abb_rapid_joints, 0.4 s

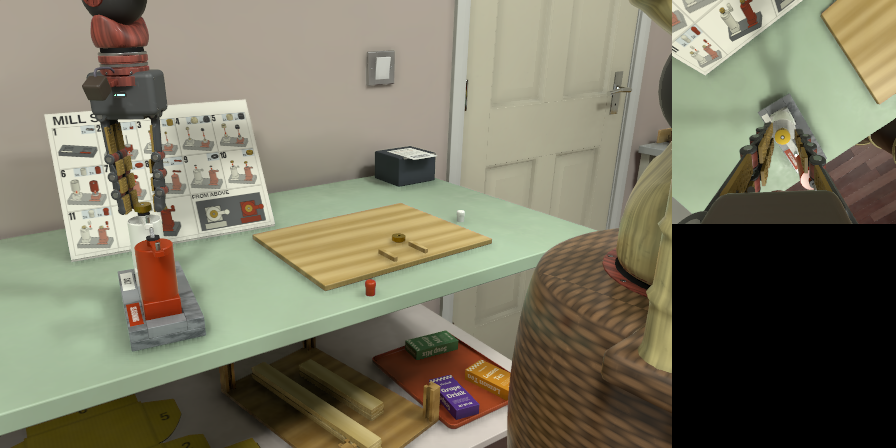R joints -32 30 31 59 0 61 73, 637 377 1019, 0 -1 -100, -65 -76 0, 34. Torso joints 265. Camera -176 615 1253, 77 -55 -33, -59 -81 -2
MoveAbsJ [-31.9,29.7,30.5,58.7,-0.4,60.8,72.7], vmax, fine, tool0;
g_MoveTo 34.0;
Set_torso [265.1];

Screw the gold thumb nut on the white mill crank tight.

MoveAbsJ [-31.8,29.9,30.1,59.1,-0.1,60.7,18.8], vmax, fine, tool0;
